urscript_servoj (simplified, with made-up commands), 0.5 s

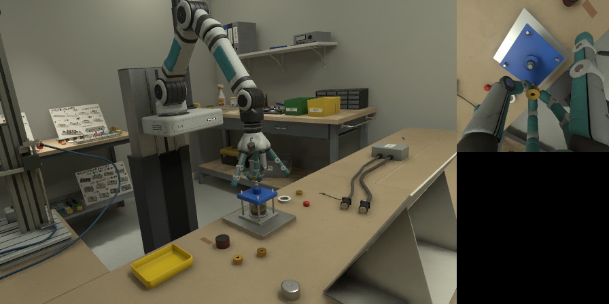R joints 7 36 108 -4 33 -164, 579 -77 138, 5 -5 -100, -94 33 -6, 20, tips 0 -18 146, 100 -33 140, 11 14 146, -11 14 146, -100 -32 140. Torso joints 741. Camera 1165 -801 465, -68 70 -25, 73 68 -8
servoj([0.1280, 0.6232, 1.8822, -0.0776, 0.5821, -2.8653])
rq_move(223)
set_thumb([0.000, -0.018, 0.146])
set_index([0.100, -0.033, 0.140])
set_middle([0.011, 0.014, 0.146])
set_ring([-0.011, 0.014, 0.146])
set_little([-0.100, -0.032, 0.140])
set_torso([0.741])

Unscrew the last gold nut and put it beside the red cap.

servoj([0.0861, 0.5836, 1.8099, -0.0564, 0.7083, -2.0177])
rq_move(248)
set_thumb([0.000, -0.010, 0.142])
set_middle([0.007, 0.008, 0.143])
set_ring([-0.008, 0.008, 0.143])
